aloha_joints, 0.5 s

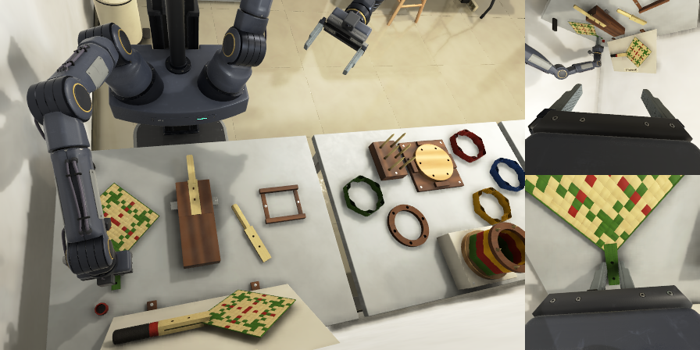R joints 0 63 -2 47 -20 70 6, 655 -224 18, 0 0 -100, 0 100 0, 21. L joints 11 -26 -41 106 42 91 79, 266 362 368, 67 -68 -31, 70 71 -2, 110. Torso joints 434. Base. Camera 835 -40 942, -39 25 -88, 20 96 19
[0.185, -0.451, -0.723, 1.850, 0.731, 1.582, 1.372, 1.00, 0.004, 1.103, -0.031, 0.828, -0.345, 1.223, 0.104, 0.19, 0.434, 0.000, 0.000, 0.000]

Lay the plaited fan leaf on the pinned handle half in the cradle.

[0.185, -0.451, -0.723, 1.850, 0.731, 1.582, 1.372, 1.00, -0.010, 1.070, -0.029, 0.818, -0.340, 1.270, 0.101, 0.00, 0.434, 0.000, 0.000, 0.000]
